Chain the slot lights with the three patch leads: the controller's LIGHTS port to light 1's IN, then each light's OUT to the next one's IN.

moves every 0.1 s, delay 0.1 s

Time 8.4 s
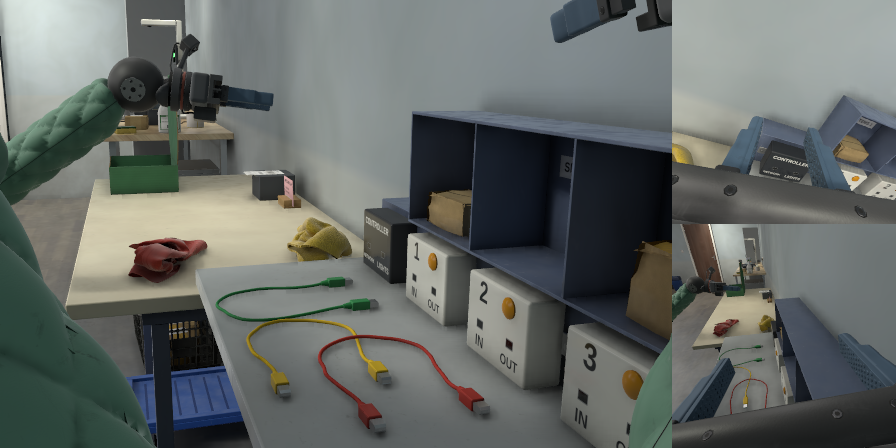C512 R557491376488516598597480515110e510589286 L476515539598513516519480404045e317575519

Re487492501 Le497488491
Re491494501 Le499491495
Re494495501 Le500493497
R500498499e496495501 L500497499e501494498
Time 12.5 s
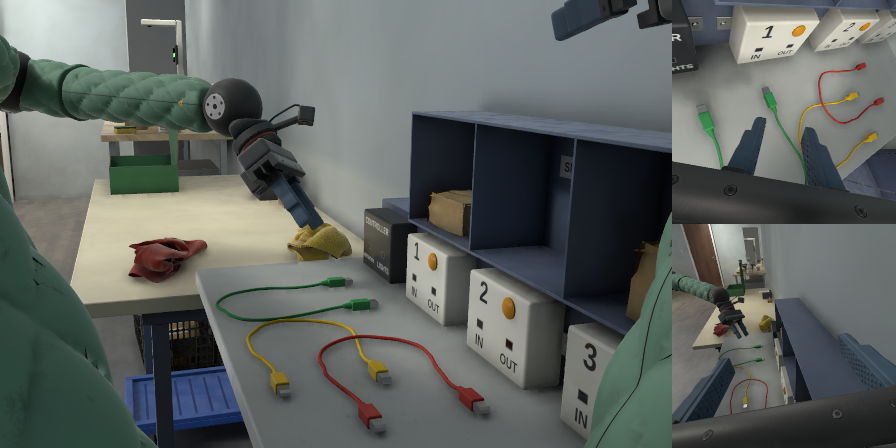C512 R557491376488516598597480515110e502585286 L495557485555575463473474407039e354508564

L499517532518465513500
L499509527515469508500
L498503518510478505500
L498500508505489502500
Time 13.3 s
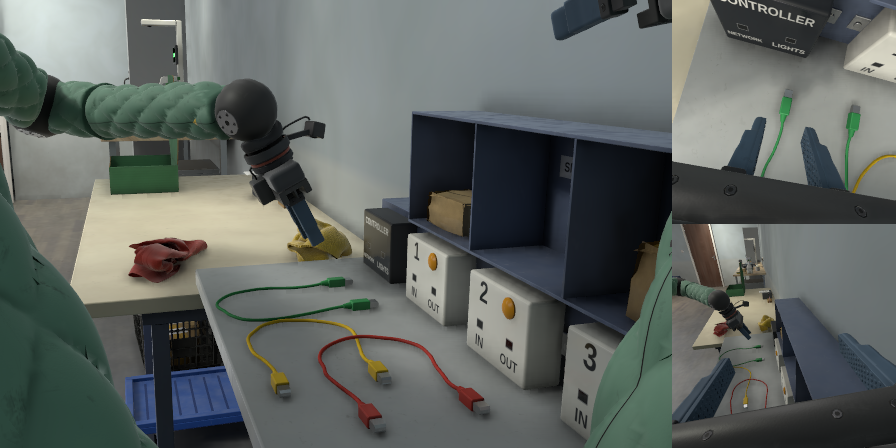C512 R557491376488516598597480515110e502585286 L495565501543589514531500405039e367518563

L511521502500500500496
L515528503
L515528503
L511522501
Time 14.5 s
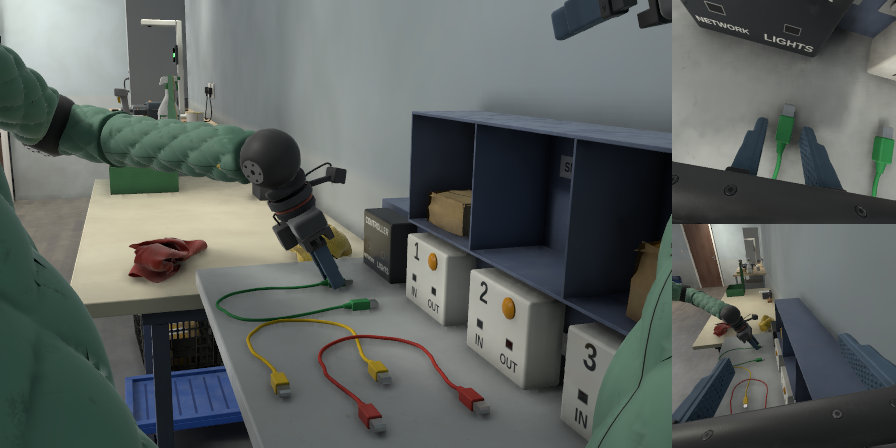C512 R557491376488516598597480515110e502585286 L503582503543589514531500405035e372526560

hold
hold
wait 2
L500488501
L500477503500501500500
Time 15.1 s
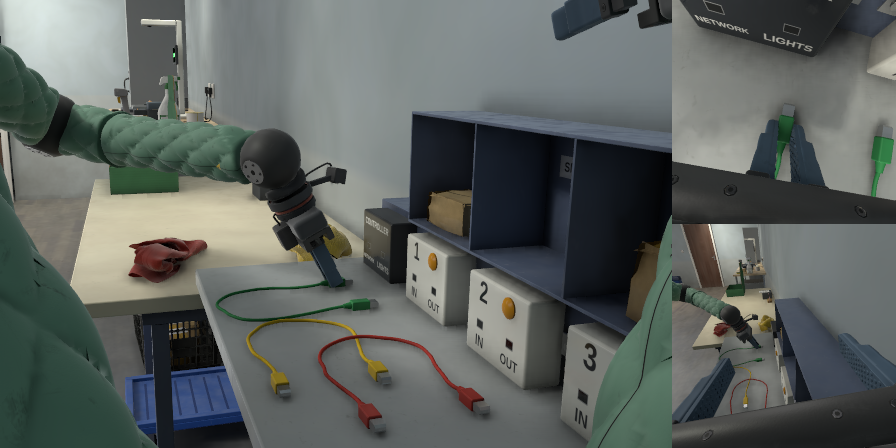C512 R557491376488516598597480515110e502585286 L503582503543589514531500405014e372526560

L504477509
L509483515500502500500
L514490514
L516496508
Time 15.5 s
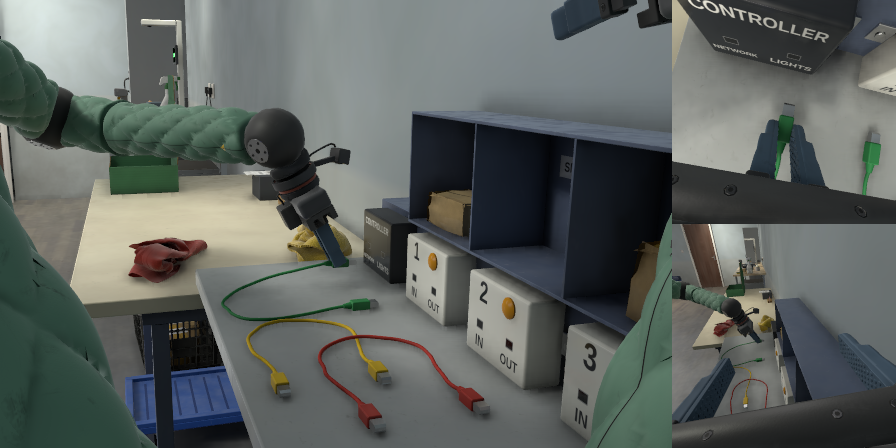C512 R557491376488516598597480515110e502585286 L505574507543589513529500404014e372522562

L511499503
hold
hold
hold
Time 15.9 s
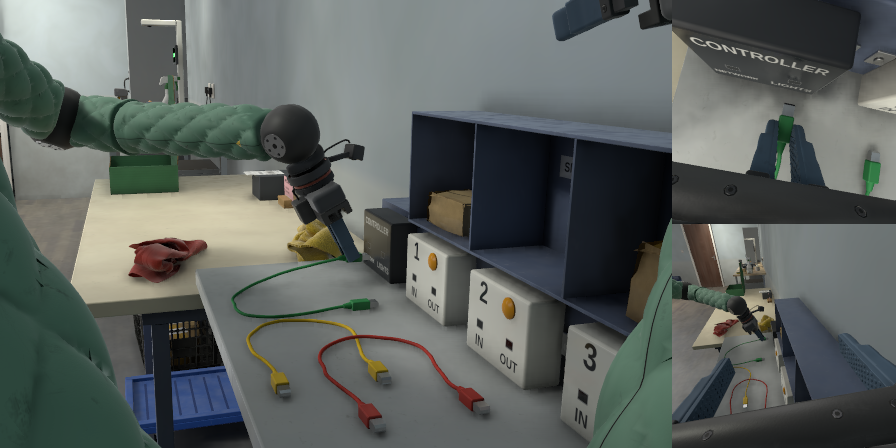C512 R557491376488516598597480516110e502585286 L510574509543589513529500404014e375523561

hold
L508499502
L515499503
L514498503
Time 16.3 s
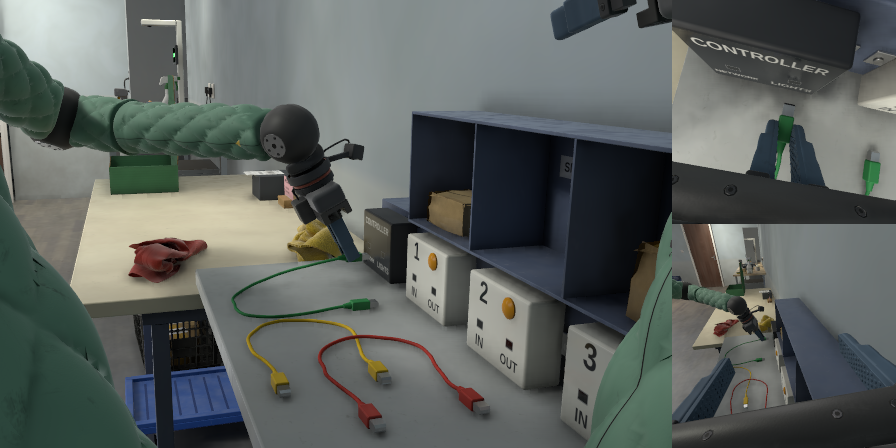C512 R557491376488516598597480515110e502585286 L511574509544589513529500404014e376523561

L509498502
L507498502
L506498501
hold
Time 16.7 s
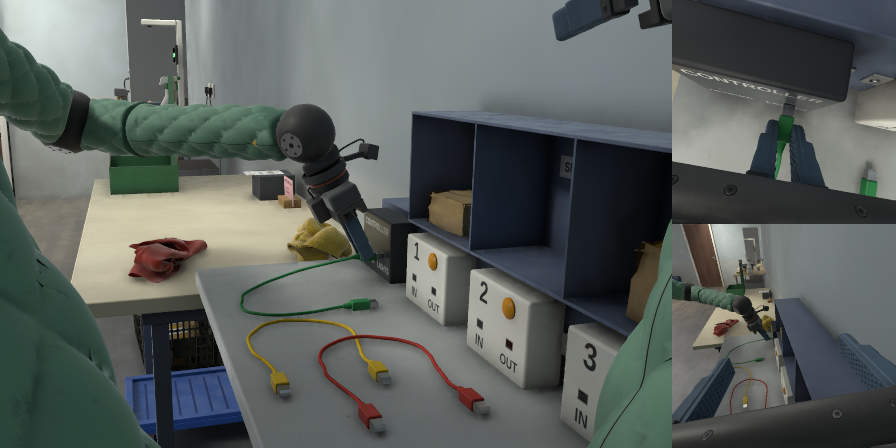C512 R557491376488516598597480515110e502585286 L516574511543589513529500404014e380525561

hold
hold
L505499501501500499500e507499500
L509499502501500498500e509501499
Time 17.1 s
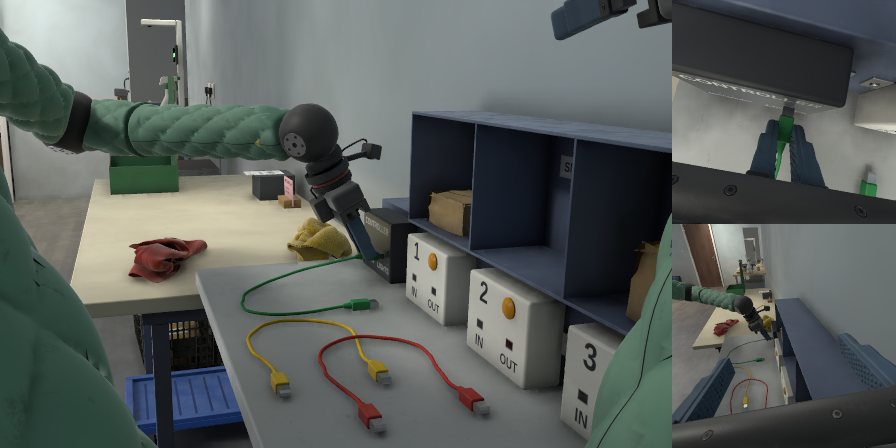C512 R557491376488516598597480515110e502585286 L517574511543589513529500404014e381525561

L510499502
L510499503
hold
hold
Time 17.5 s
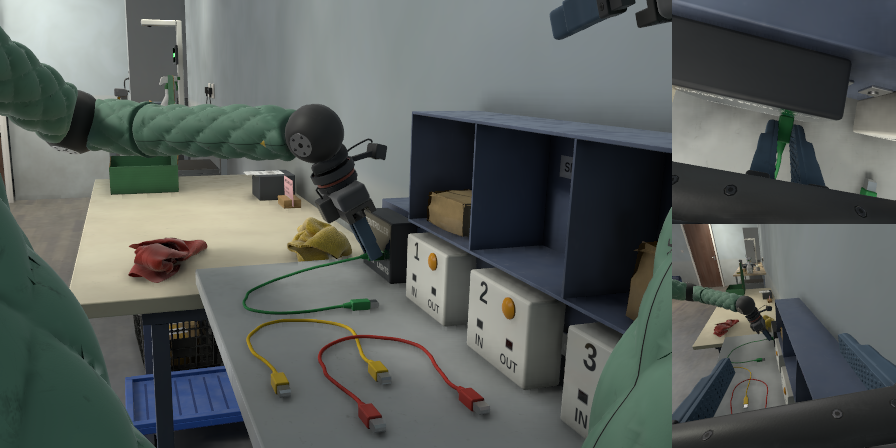C512 R557491376488516598597480516110e502585286 L519574512543589513529500404014e383525560

L502499501
L498498499500500499500
L497498499500500500500
hold
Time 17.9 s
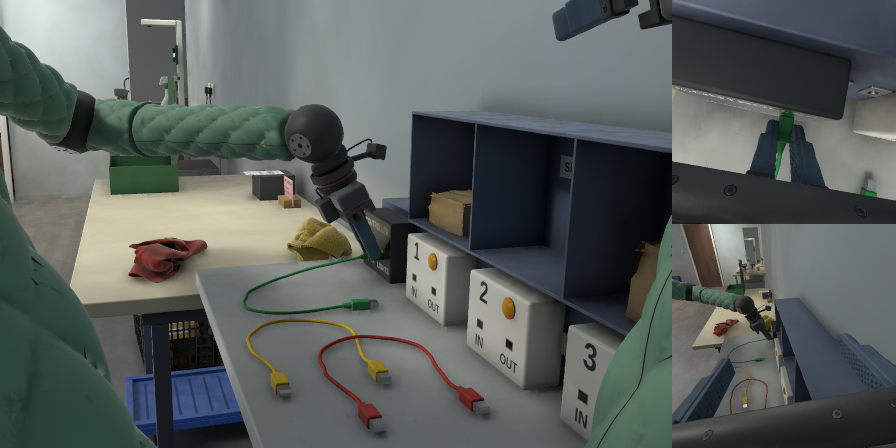C512 R557491376488516598597481515110e502585286 L519574512544589513529500404014e382525561

hold
hold
hold
L498498499500500500520
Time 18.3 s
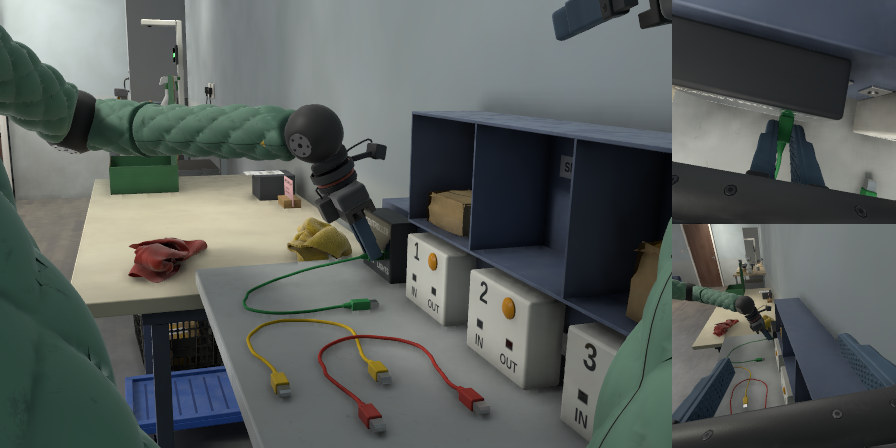C512 R557491376488516598597480515110e502585286 L519574512544589513529500404014e382525561

hold
hold
hold
L496494498500501500500
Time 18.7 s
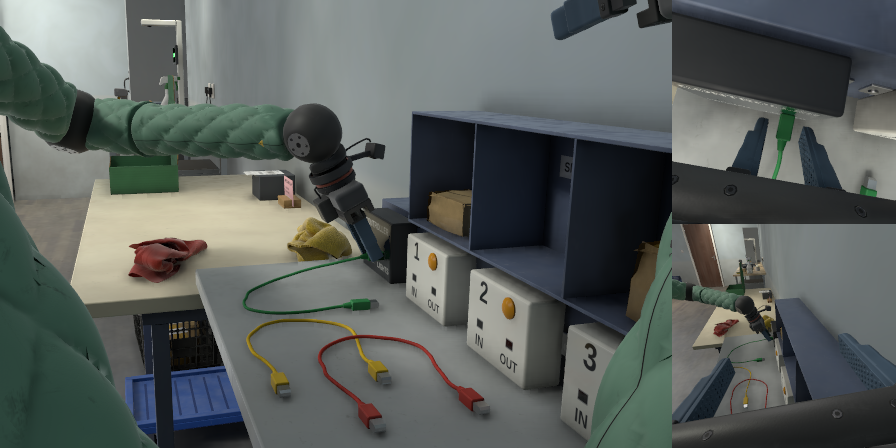C512 R557491376488516598597480515110e502585286 L518574511544589513529500404034e382524561

L488484495500502500500
L480475487500503500500
L475472476500503500500
L476478463500503500503
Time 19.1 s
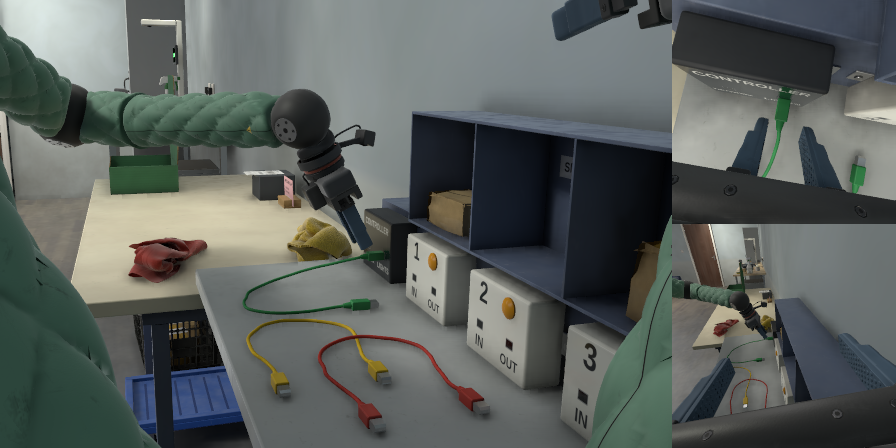C512 R557491376488516598597480515110e502585286 L513567508544589512526500403034e379522562

L482490452e514508497
L487500446e525517493
L490504445e530522490
L491504453
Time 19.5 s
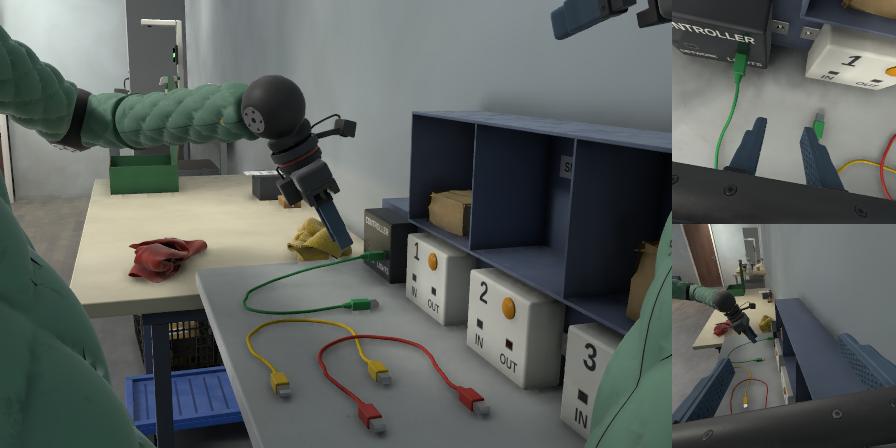C512 R557491376488516598597480515110e502585286 L506564488544589511524500403037e382524561

L492502464
L494501477
hold
hold
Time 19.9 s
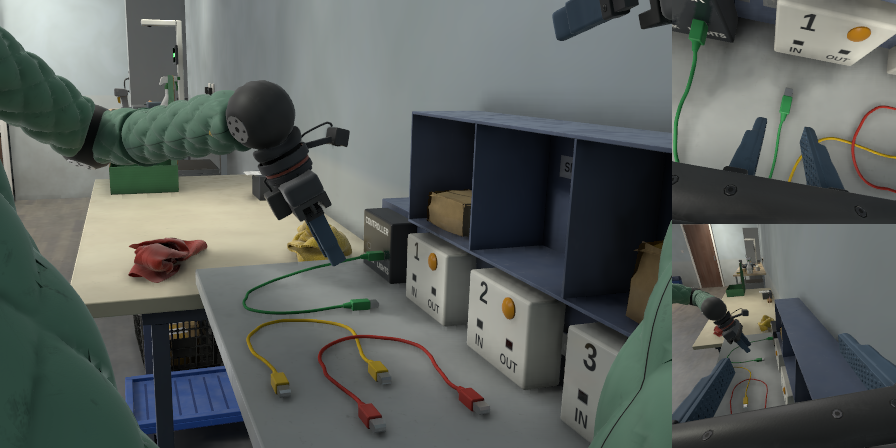C512 R557491376488516598597480516110e502585286 L503565474544589511524500403037e391531557

hold
hold
L505509501
L511519502500500500497
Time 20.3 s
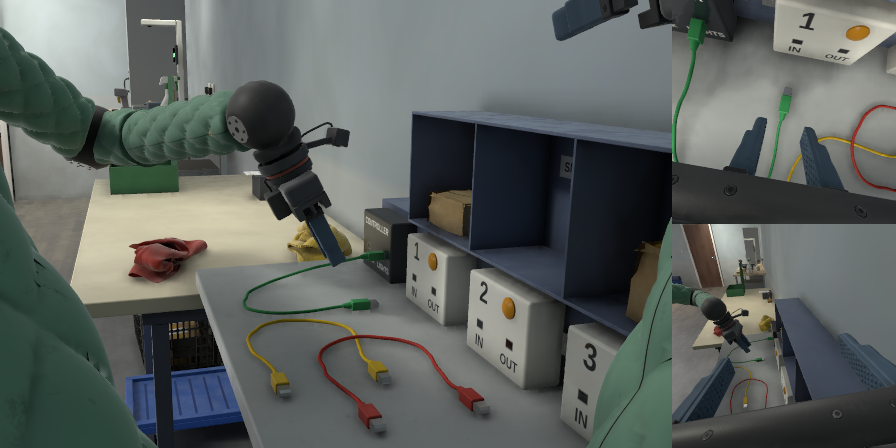C512 R557491376488516598597480515110e502585286 L503565475544589511524500403037e391531557

L515526503
L516528504
L512523503
L508515501
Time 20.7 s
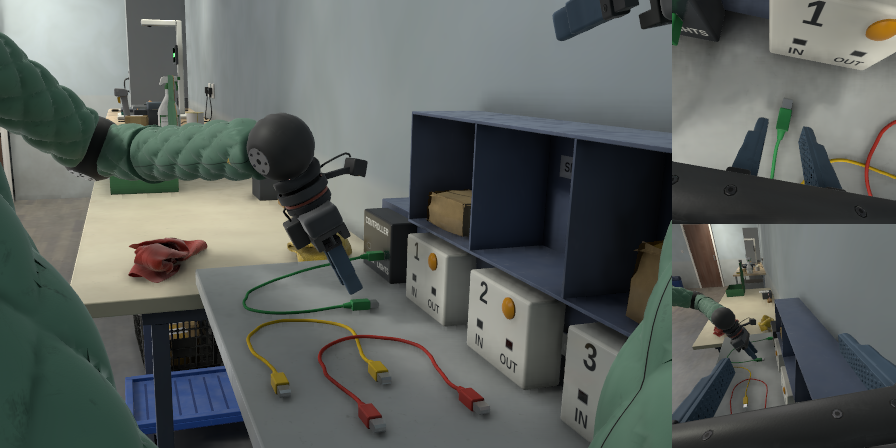C512 R557491376488516598597480515110e502585286 L510577476544589511524500403034e393536555

L503511501e504503497
L502510501e503502498
L501505501
hold
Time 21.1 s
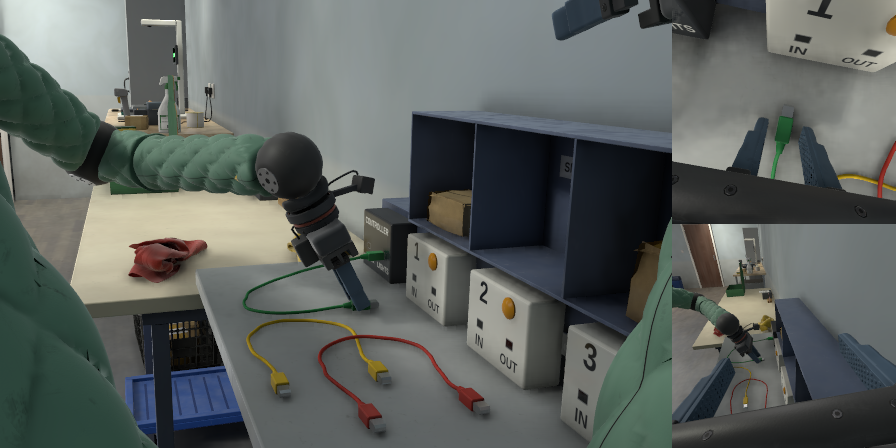C512 R557491376488516598597480515110e502585286 L512582477544589511524500403034e394538554

hold
L498499500500500500466
hold
hold
hold
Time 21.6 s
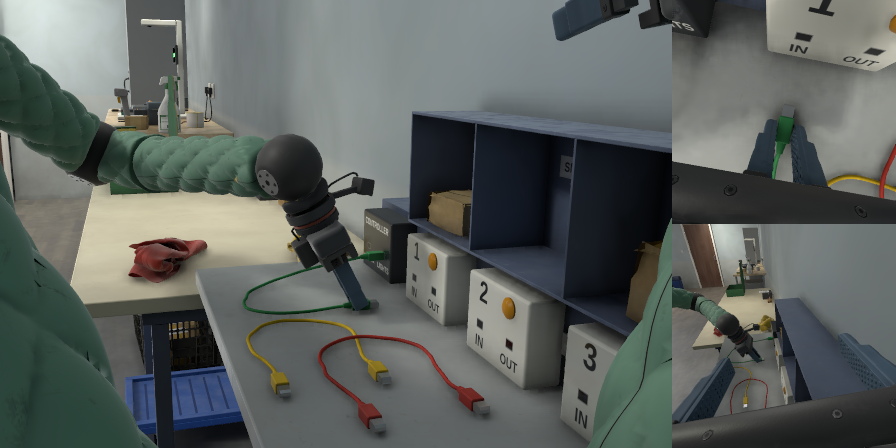C512 R557491376488516598597480515110e502585286 L512582477544589511524500403014e393538553

hold
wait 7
L499489500
L500479500500499500500
L506478501500497500500
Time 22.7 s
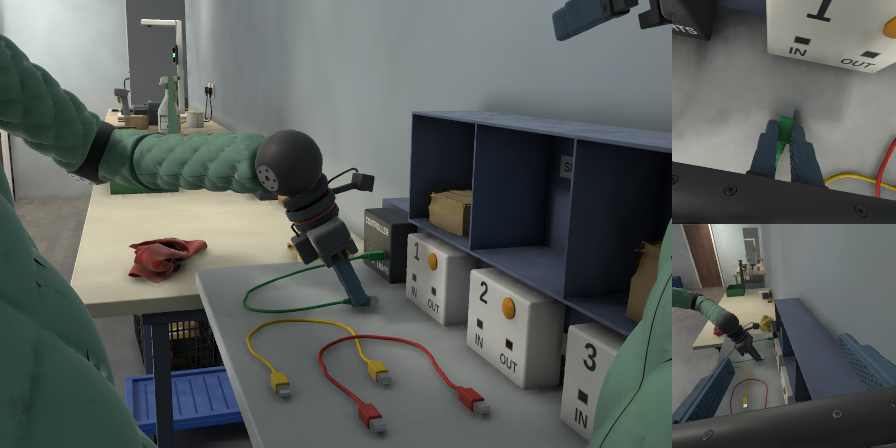C512 R557491376488516598597480515110e502585286 L512580477544589511524500403014e394538554

L513482503500495500500
L517490504
L516496504
L509499503
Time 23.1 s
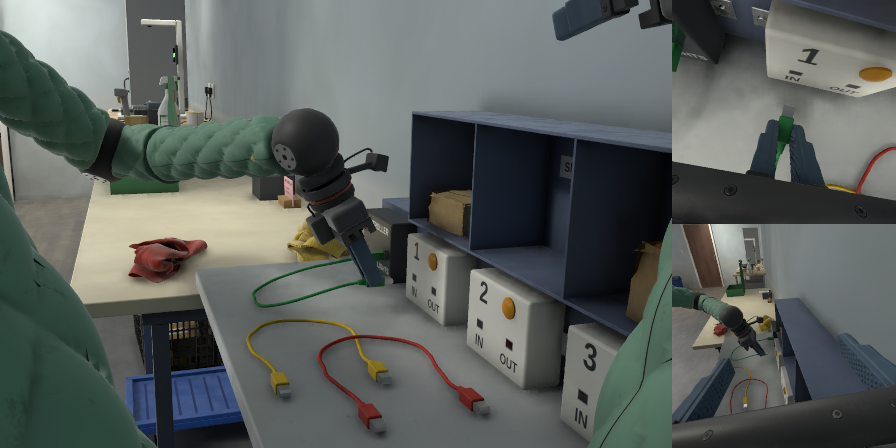C512 R557491376488516598597480515110e502585286 L518574478543589513529500404014e399537553

hold
hold
hold
L507498502
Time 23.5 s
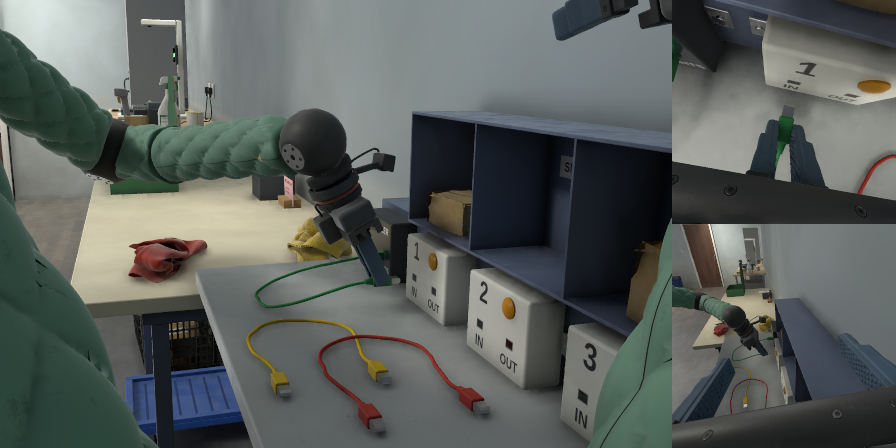C512 R557491376488516598597480515110e502585286 L519574479543589513529500404014e400537553

L514498504
L514498504
L509498503
L506498502
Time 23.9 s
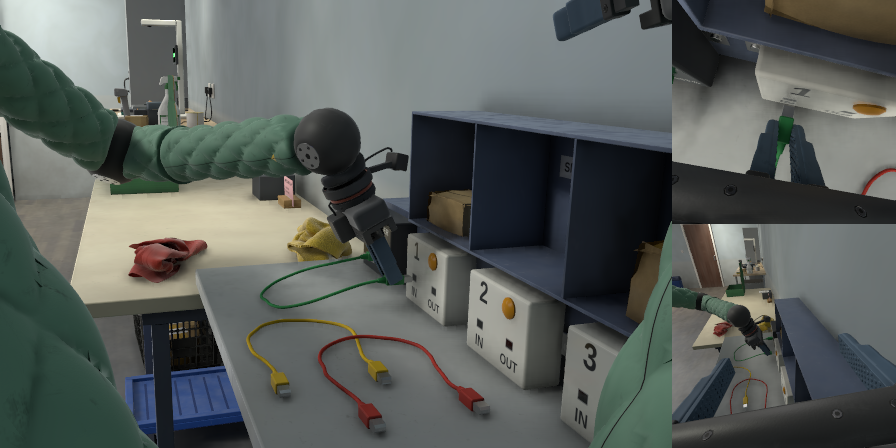C512 R557491376488516598597481515110e502585286 L525574480543589513529500404014e403537552

L505498502
L503499502e506498499
L502499501500500499500
hold
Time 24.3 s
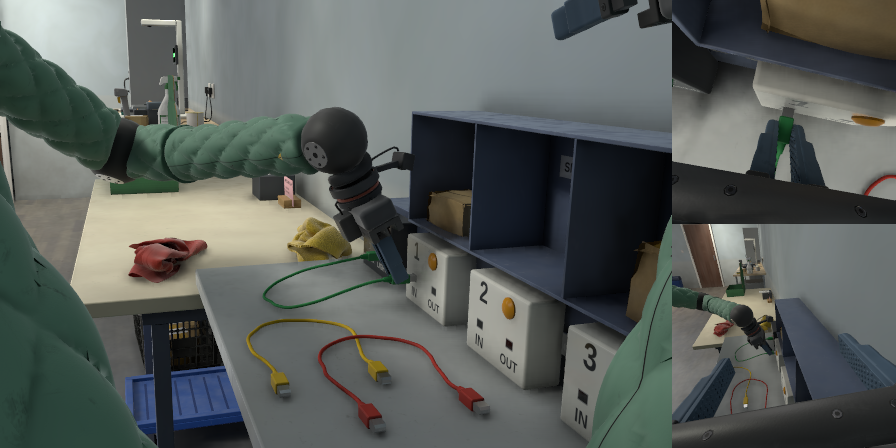C512 R557491376488516598597480515110e502585286 L526574481543589513528500404014e405537552

hold
L504499502501500498500
L508499503
L510499503
L510499503
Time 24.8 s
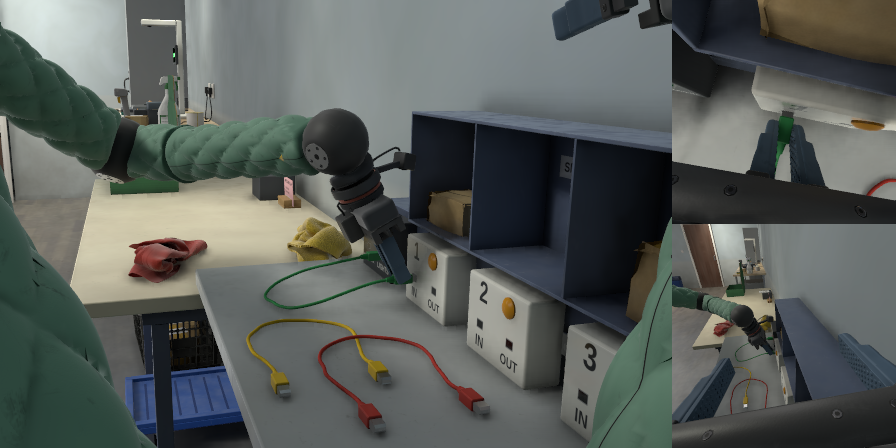C512 R557491376488516598597480515110e502585286 L527574481544589513529501404014e406536552

L509500503
hold
L502499501
L498498500500500499500
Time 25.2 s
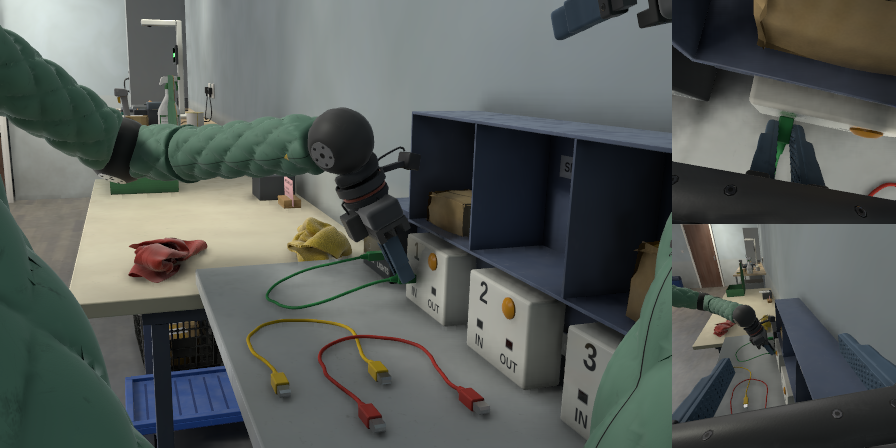C512 R557491376488516598597480516110e502585286 L528574481543589513529501404014e407536551

L497498499
hold
hold
L498498499500500500520
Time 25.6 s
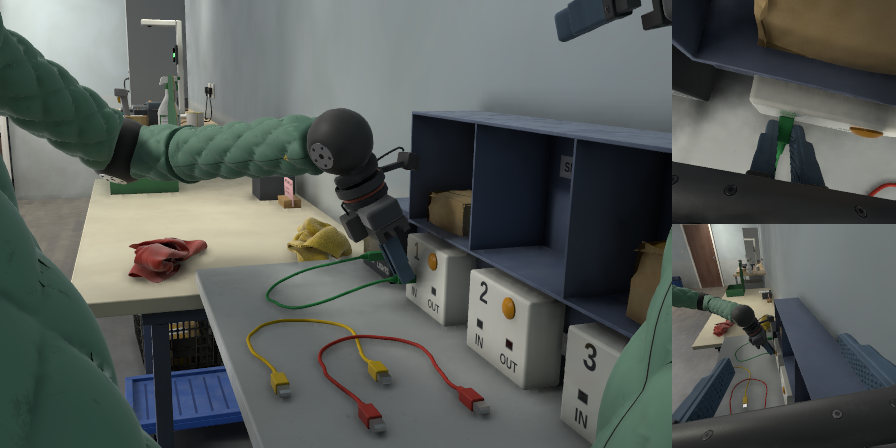C512 R558491376488516598597481515110e502585286 L528574481543589514529500404014e406536552

hold
hold
hold
L498497500
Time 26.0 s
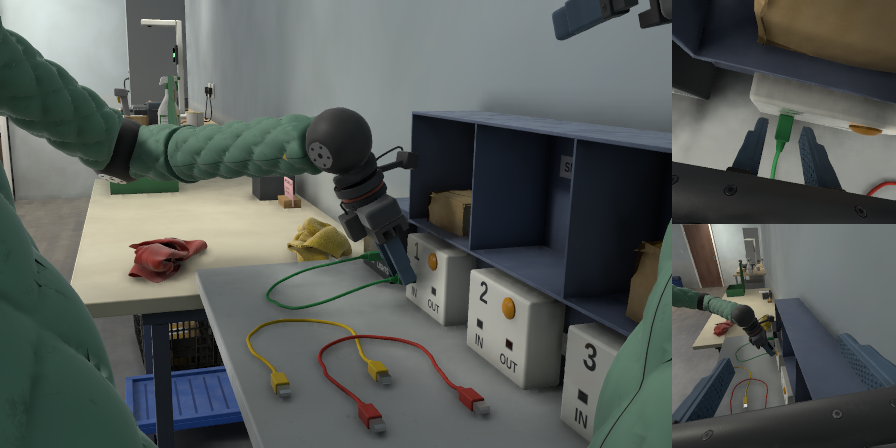C512 R557491376488516598597480515110e502585286 L528574481543589514529501404034e406536552

L491489497500503500500
L484479494500507500500
L481473487500512500500
L482472480500516500500
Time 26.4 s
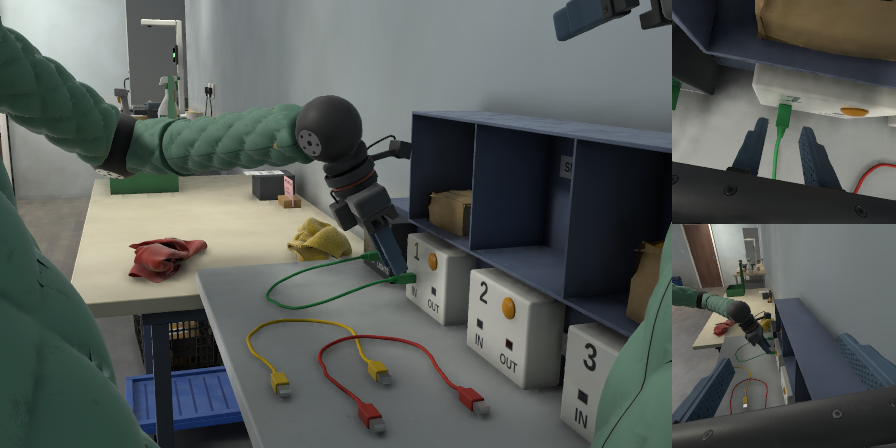C512 R557491376488516598597480515110e502585286 L524568479544589511522501403034e404534553

L491482473500518500500
L501493471500519500500e513496499
L507499469499520500500
L508500469499520500500
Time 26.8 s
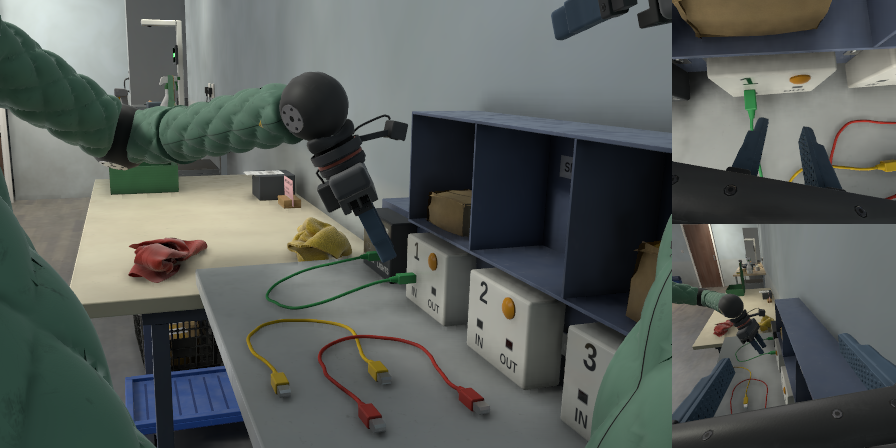C512 R557491376488516598597480515110e502585286 L522562468546589499496501400034e406531555

L506501469500520500500
L506500469500520500500
L506500468500520500500
L506500469500519500503
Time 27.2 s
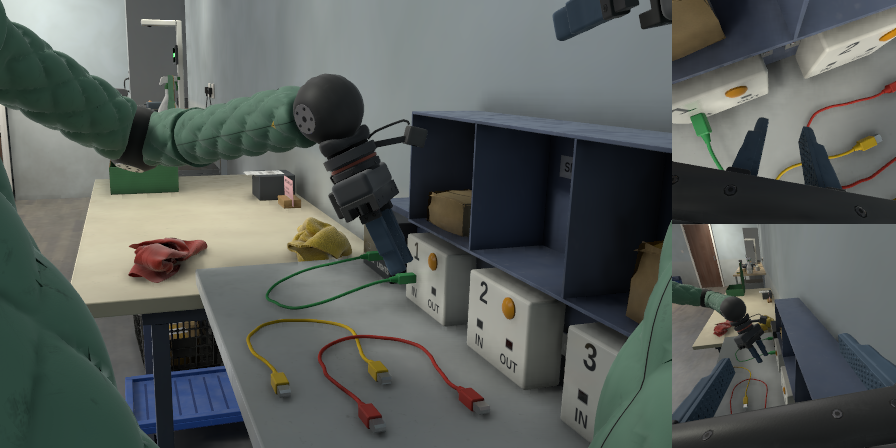C512 R557491376488516598597480515110e502585286 L525563455543589486467501406034e413531552

L507500469500519500500
L507500469499520500500
L505501470499520500500e524498491
L505501470500520500500
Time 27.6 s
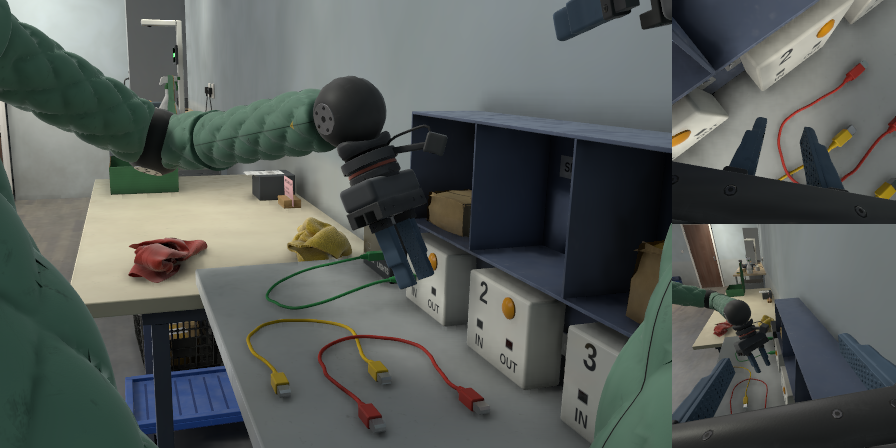C512 R557491376488516598597480515110e502585286 L528564442537589474442500419037e423532548

L505499470500519500500
L505500470500519500500
L505500470500520500500
L506500471500520500500
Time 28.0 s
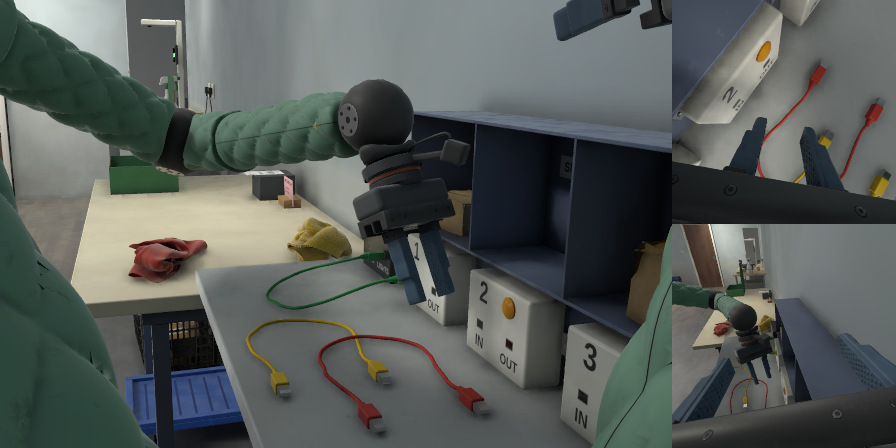C512 R557491375488516598597480515110e502585286 L531564429528589465421500439037e433531544

L505500471499519500500
L504500472499518500500
L503499478500515500500
L502499484500511500500
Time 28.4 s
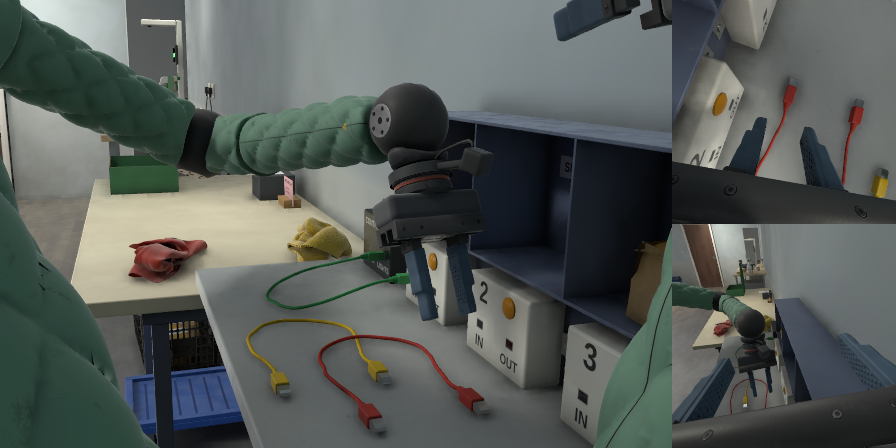C512 R557491375488516598597480515110e502585286 L534565417517589458407500463037e444531537

L500499492500506500500
hold
hold
hold
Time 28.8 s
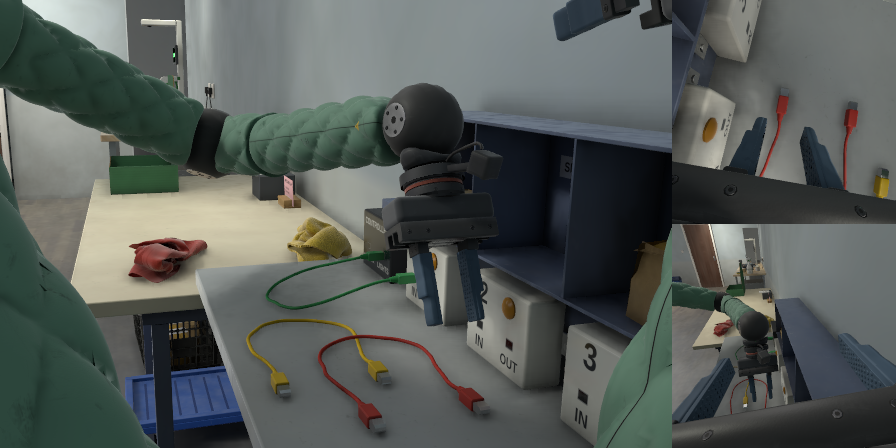C512 R557491376488516598597480515110e502585286 L534565413513589457405500470037e448531534

hold
hold
L501509495500499500500
L504520489500498500497
L505527485
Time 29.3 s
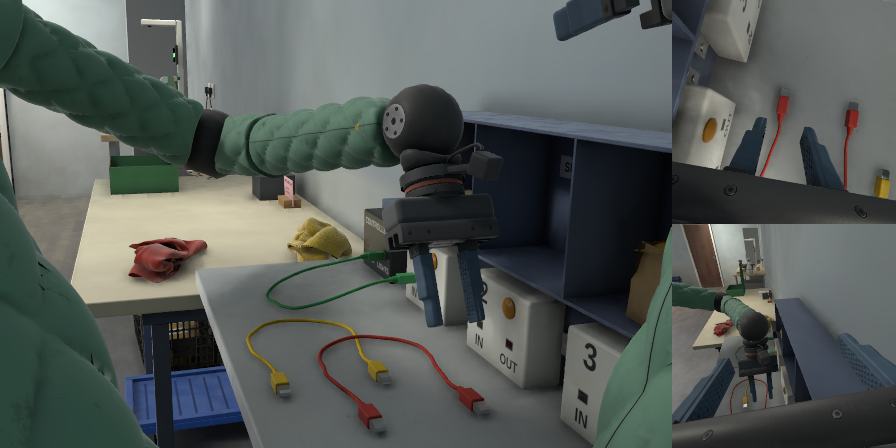C512 R557491375488516598597480515110e502585286 L535567413514589457405500469037e449532534

L505526485500498499500
L503522489
L501514494
L500511496
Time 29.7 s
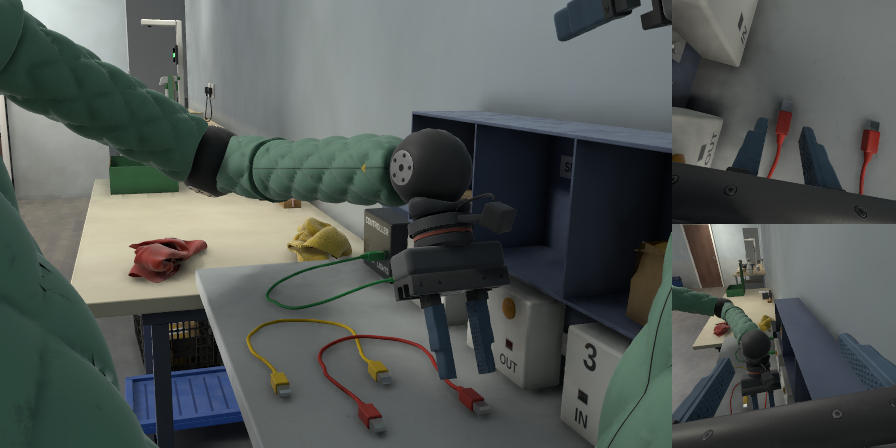C512 R557491375488516598597481515110e502585286 L537578407515589458406500467034e450538528

L500509498
L500505499
L499501500
hold
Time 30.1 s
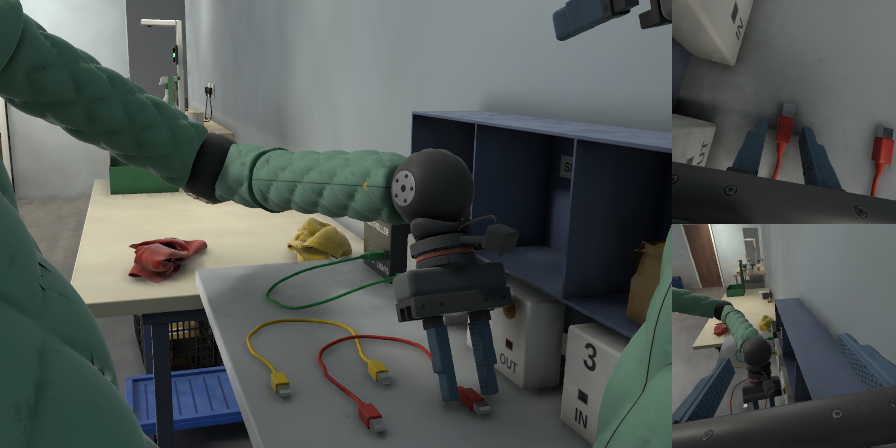C512 R557491376488516598597480515110e502585286 L537582406515589458406500467034e450541527

L498498500500500500466
hold
hold
L499499501
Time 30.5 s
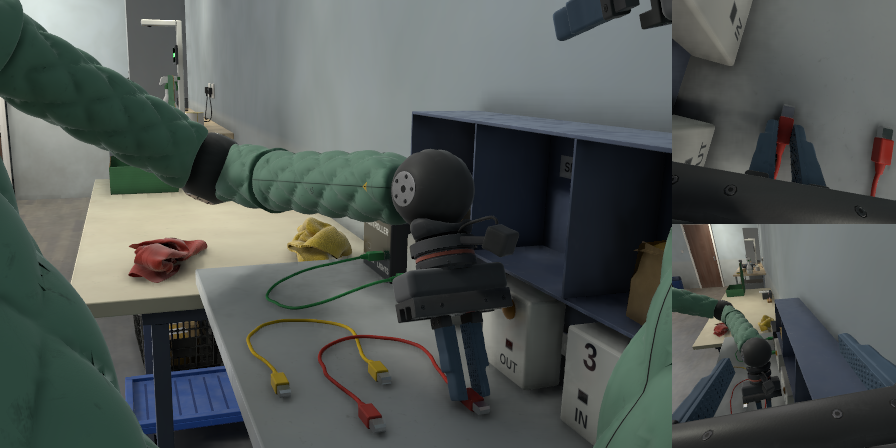C512 R557491375488516598597480515110e502585286 L537582405515589458406500467014e450541527

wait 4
L499499501
hold
hold
hold
L494488499500496500500
L490477500500491500500
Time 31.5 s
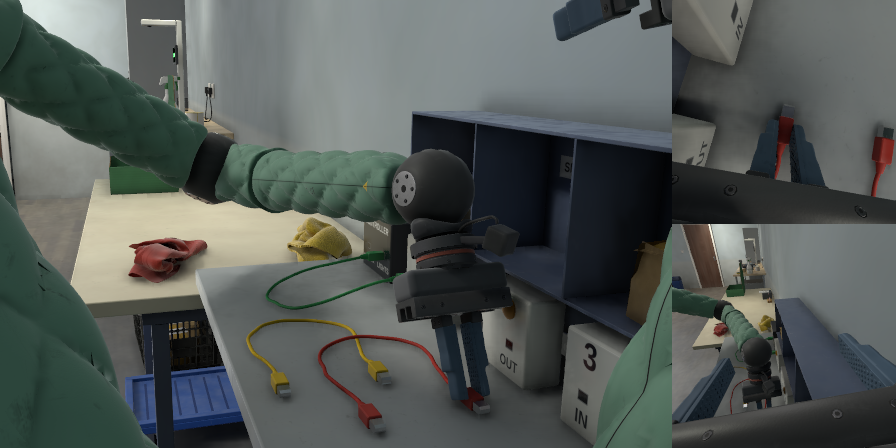C512 R557491375488516598597480515110e502585286 L537582406515589458406500467014e450541527

L488475506500487500500
L489481514500483500500
L490489522500481500500
L491495527500481499500
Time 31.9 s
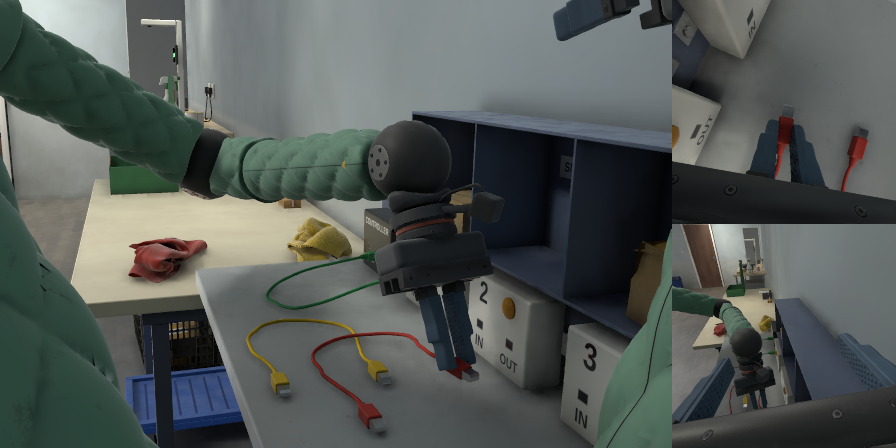C512 R557491375488516598597480515110e502585286 L534574408522589461413500450014e447539530

L492498528500481499500
L492499528500482500500e479501512
L493498529500481500500e479500512
L493497529500481500500
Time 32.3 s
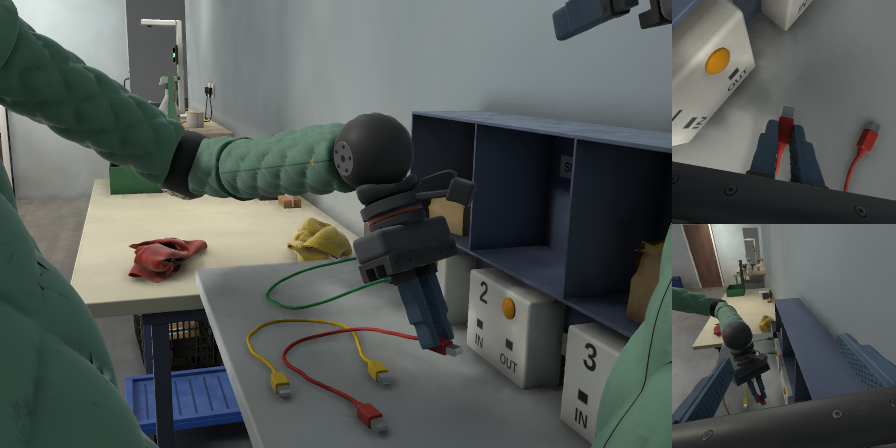C512 R557491376488516598597480515110e502585286 L530573420532589469430500428014e437540536

L492498529500481500500
L491498528500481500500
L491498528500481500500
L492498529500481500500
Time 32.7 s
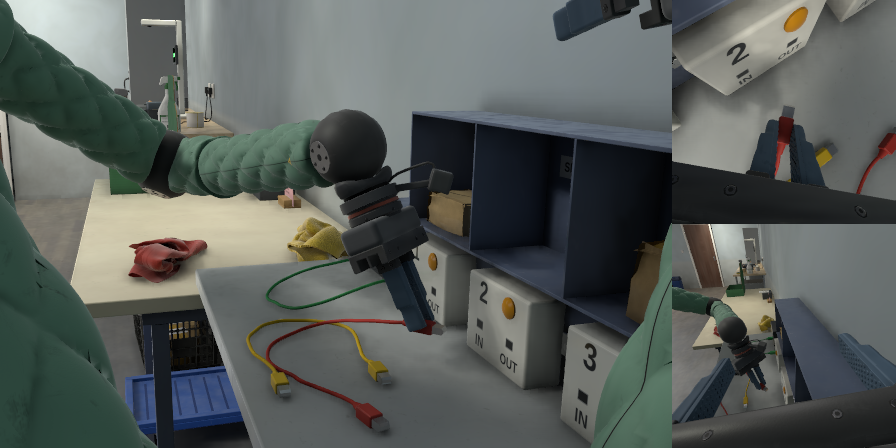C512 R557491375488516598597480515110e502585286 L528572432540589479453500412014e428541541

L491499529501481500500
L491498528501482500500
L491498529500481500500
L491499530500481500500
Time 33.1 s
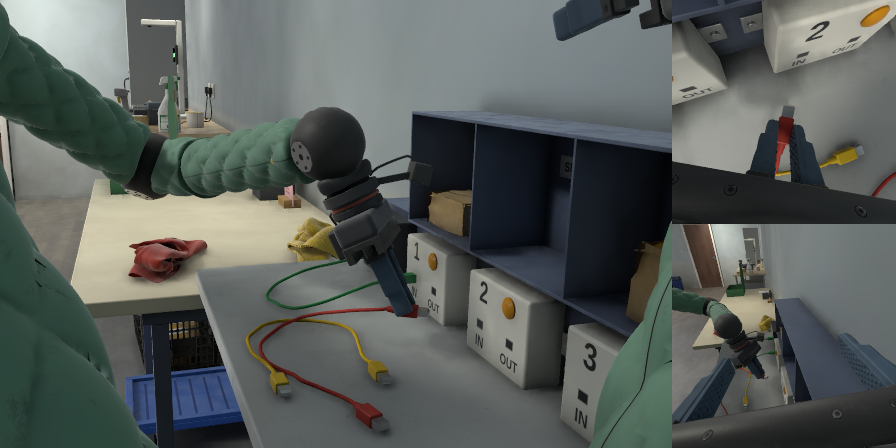C512 R557491376488516598597480515110e502585286 L524572444544589491479500402014e420542544

L491498529500481499500e486499506
L491498528501481499500
L495500526501482500500
L500502521500483500500
